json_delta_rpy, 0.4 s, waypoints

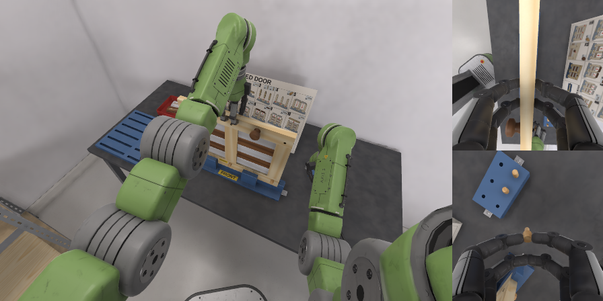R 461 -409 836, 5 -14 -99, -100 -3 -4, 8, tips 18 -12 130, 18 12 131, -18 5 130, -18 -5 130. L 617 -113 1055, 0 0 -100, 82 -57 0, 15, tips 18 15 145, 18 -16 146, -18 -16 146, -18 15 146. Base. Head -9 52. Camera 109 -13 1529, 61 -9 -79, -15 -99 0

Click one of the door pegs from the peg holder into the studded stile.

{"right": {"position": {"x": -56.6, "y": 75.7, "z": 30.8}, "rotation": {"roll": -16.8, "pitch": -0.5, "yaw": 2.6}, "grip": 0.00, "thumb": {"thumb_x": 0.5, "thumb_y": 19.3, "thumb_z": -14.3}, "index": {"index_x": 0.0, "index_y": -29.4, "index_z": -22.6}, "middle": {"middle_x": 0.0, "middle_y": -27.8, "middle_z": -24.0}, "ring": {"ring_x": 0.0, "ring_y": 28.1, "ring_z": -24.1}}, "left": {"position": {"x": 0.6, "y": -0.4, "z": 0.1}, "rotation": {"roll": -0.1, "pitch": -0.1, "yaw": 0.0}, "grip": 0.00, "thumb": {"thumb_x": 0.0, "thumb_y": -30.7, "thumb_z": -18.0}, "index": {"index_x": 0.0, "index_y": 44.9, "index_z": -31.9}, "middle": {"middle_x": 0.0, "middle_y": 45.0, "middle_z": -31.0}, "ring": {"ring_x": 0.0, "ring_y": -43.0, "ring_z": -29.9}}}
